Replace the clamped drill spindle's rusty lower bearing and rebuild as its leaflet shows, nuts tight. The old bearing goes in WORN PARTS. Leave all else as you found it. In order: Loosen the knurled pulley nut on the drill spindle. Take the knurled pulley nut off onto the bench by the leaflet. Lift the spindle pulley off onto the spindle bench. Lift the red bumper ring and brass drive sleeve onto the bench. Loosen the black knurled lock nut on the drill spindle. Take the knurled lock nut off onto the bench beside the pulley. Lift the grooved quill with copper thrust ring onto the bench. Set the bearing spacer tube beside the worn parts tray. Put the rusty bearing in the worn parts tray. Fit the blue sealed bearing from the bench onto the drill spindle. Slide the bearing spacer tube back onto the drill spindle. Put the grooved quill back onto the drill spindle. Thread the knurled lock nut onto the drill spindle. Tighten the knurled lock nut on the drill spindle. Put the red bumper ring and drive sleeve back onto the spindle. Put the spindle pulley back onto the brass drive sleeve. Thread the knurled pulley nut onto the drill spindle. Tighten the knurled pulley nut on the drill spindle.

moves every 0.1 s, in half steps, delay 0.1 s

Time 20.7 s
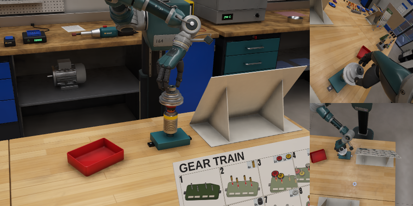C524 R519622561500600499422500437045t515516624i524577626m506577625r490541566l478539560e463540600

R501502503501610498500t500509500i500490500m500491500
R503502504503596499500t500512500i500488500m500489500
R503500504502554501500t500510500i500494500m500490500
R502498505500516500500t500498500i500496500m500495500
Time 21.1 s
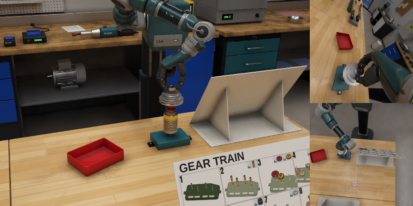C524 R519622561500600500400500507028t515525624i524567626m506568625r490541566l478539560e476546597

R500498504500502500500t501502499i499497499m500499499
Rt501510497i499493498m500497498r500500497l501501498
R503500504t501518496i498492498m500496498
R503500504500486500500m500494498l501500497
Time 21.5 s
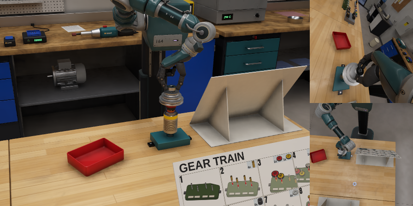C524 R519622561500600500400500509026t515524624i524565625m506565624r490541565l479539559e477546597

R503498504500444500500t501517496i499491498r500500497l501500498e483482507
R501498503500408500500i499490497m500493498l501500498
R501498503499394502500r500500497l500500498e446472514
R502498501499390502500r500500497l500500498
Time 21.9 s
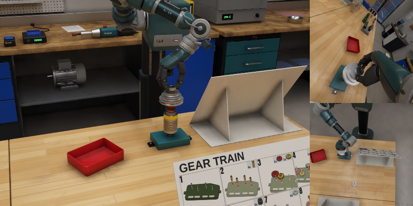C524 R519622561500600500408500462025t515526624i524566626m506565625r490541562l479540556e472543598

R504498502500390500500e420486514
R504498502500392500500r500501497l500501498
R503498504499392502500e401508516
R503498504499390502500
